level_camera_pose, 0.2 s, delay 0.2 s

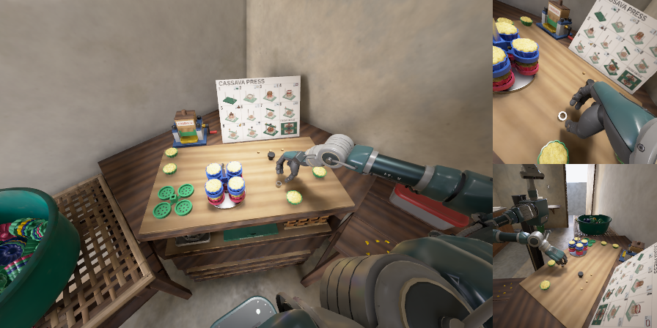R 141 482 401, -23 97 -10, -40 1 92, 30, tips 15 24 124, 24 70 125, 6 69 125, -10 40 66, -21 39 59. Base. Head -28 46. Camera 554, 0 72 69, 100 0 0
R535621350477597490460501592030t500500500i500500500m500500500r500500500l500500500 B500500500 E500500

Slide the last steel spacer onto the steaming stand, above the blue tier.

R532628349477597490460500592030i500500501l500500499
